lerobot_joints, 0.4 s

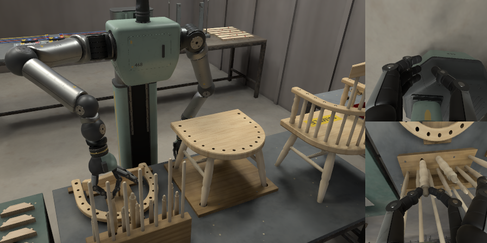R joints 105 55 -123 102 -54 -3 45, 575 -320 818, 25 9 -96, -1 100 9, 9, tips 0 -15 145, 23 99 132, 0 12 147, -23 101 131. L joints -10 29 -118 48 25 -24 -74, -140 295 322, 0 -2 -100, 100 1 0, 20, tips 0 20 145, 23 -18 146, 0 -18 146, -23 -18 146. Torso joints 665. Base. Camera 1429 -475 1566, -78 39 -48, 43 90 3
{"right_j1.pos": 104.8, "right_j2.pos": 55.4, "right_j3.pos": -122.7, "right_j4.pos": 102.1, "right_j5.pos": -54.5, "right_j6.pos": -3.0, "right_j7.pos": 45.2, "right_grip.pos": 7, "right_thumb_x.pos": 0.0, "right_thumb_y.pos": -15.0, "right_thumb_z.pos": 145.1, "right_index_x.pos": 23.0, "right_index_y.pos": 99.2, "right_index_z.pos": 131.8, "right_middle_x.pos": 0.0, "right_middle_y.pos": 11.5, "right_middle_z.pos": 146.7, "right_ring_x.pos": -23.0, "right_ring_y.pos": 100.8, "right_ring_z.pos": 130.5, "left_j1.pos": -10.0, "left_j2.pos": 28.7, "left_j3.pos": -118.2, "left_j4.pos": 48.4, "left_j5.pos": 25.2, "left_j6.pos": -23.9, "left_j7.pos": -73.9, "left_grip.pos": 16, "left_thumb_x.pos": 0.0, "left_thumb_y.pos": 19.9, "left_thumb_z.pos": 144.8, "left_index_x.pos": 23.0, "left_index_y.pos": -17.7, "left_index_z.pos": 146.3, "left_middle_x.pos": 0.0, "left_middle_y.pos": -17.7, "left_middle_z.pos": 146.3, "left_ring_x.pos": -23.0, "left_ring_y.pos": -17.7, "left_ring_z.pos": 146.3, "t1.pos": 665.0, "forward.pos": 0.0, "left.pos": 0.0, "turn_left.pos": 0.0}

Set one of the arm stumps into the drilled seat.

{"right_j1.pos": 114.8, "right_j2.pos": 57.6, "right_j3.pos": -119.3, "right_j4.pos": 106.2, "right_j5.pos": -65.1, "right_j6.pos": 2.8, "right_j7.pos": 47.8, "right_grip.pos": 0, "right_thumb_x.pos": 0.0, "right_thumb_y.pos": -4.7, "right_thumb_z.pos": 141.1, "right_index_x.pos": 23.0, "right_index_y.pos": 89.2, "right_index_z.pos": 139.3, "right_middle_x.pos": 0.0, "right_middle_y.pos": -2.8, "right_middle_z.pos": 141.5, "right_ring_x.pos": -23.0, "right_ring_y.pos": 91.2, "right_ring_z.pos": 138.5, "left_j1.pos": -10.1, "left_j2.pos": 28.5, "left_j3.pos": -118.2, "left_j4.pos": 48.0, "left_j5.pos": 25.1, "left_j6.pos": -23.7, "left_j7.pos": -73.7, "left_grip.pos": 16, "left_thumb_x.pos": 0.0, "left_thumb_y.pos": 19.8, "left_thumb_z.pos": 144.8, "left_index_x.pos": 23.0, "left_index_y.pos": -18.6, "left_index_z.pos": 146.7, "left_middle_x.pos": 0.0, "left_middle_y.pos": -18.6, "left_middle_z.pos": 146.7, "left_ring_x.pos": -23.0, "left_ring_y.pos": -18.6, "left_ring_z.pos": 146.7, "t1.pos": 666.0, "forward.pos": -0.2, "left.pos": -0.2, "turn_left.pos": 0.0}
